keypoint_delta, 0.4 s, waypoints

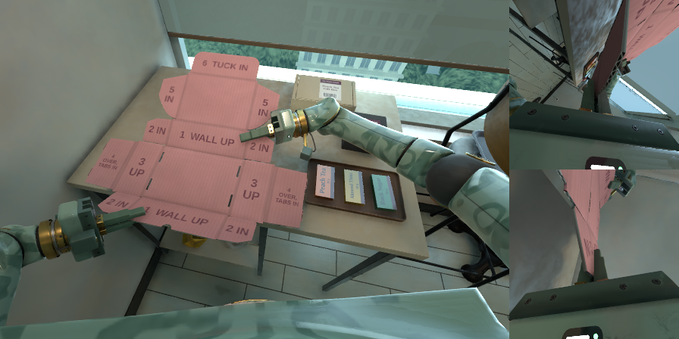R -24 423 391, -97 19 -17, -10 -89 -44, 3. L -245 449 196, 83 31 46, 8 -89 45, 3. Base. Camera 583, 0 82 57, 100 0 0

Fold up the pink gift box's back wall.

R497493497505520524504536518 L514506562495560461494542454 B500499500
